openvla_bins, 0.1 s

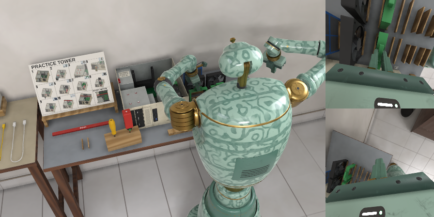R 583 -201 1798, 27 48 84, 75 44 -50, 0. L 206 -123 2021, 31 63 71, 22 68 -70, 11. Base. Camera 2238, -6 -71 -70

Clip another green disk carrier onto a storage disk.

128 128 128 128 128 128 0 127 119 120 128 128 128 0 128 128 128
